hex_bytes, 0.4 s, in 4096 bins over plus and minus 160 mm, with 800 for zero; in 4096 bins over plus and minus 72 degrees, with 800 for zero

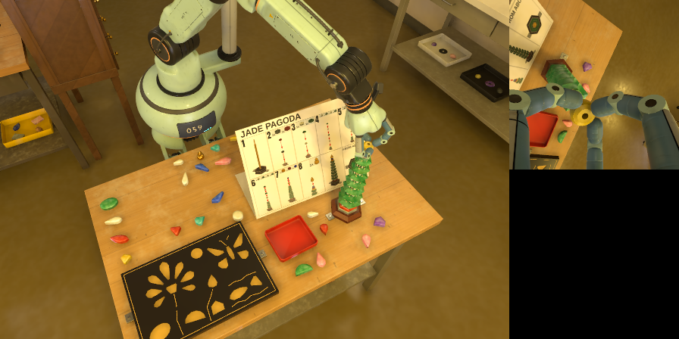R 295 714 619, 43 90 -4, 39 -22 -90, 18, tips 0 -22 133, 4 3 132, -20 13 132. Base. Camera 1029, -1 79 61, 100 2 0

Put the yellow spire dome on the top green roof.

7CE7E3878800800800FA1800800800800800800800800800800800800
